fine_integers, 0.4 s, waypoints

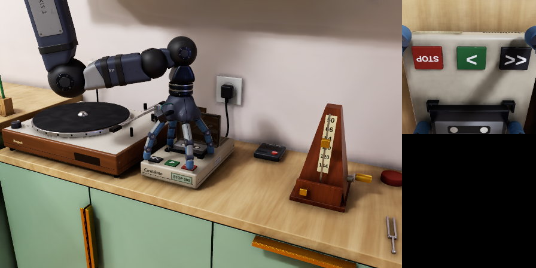R 254 150 65, 0 -7 -100, -71 70 -5, 150, tips 0 -85 146, 83 0 147, 0 86 146, -85 0 146. Base. Camera 678 -626 460, -40 84 -36, 90 43 1
25427,15002,6487,12020,-28740,1011,15010,0,-8471,14613,8302,0,14683,13,8563,14621,-8526,-32,14608,0,0,0

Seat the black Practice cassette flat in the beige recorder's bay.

25460,14791,6997,12065,-28897,1001,15010,0,-8933,14472,8935,0,14467,-23,9030,14408,-9039,6,14399,-19,-1,-1
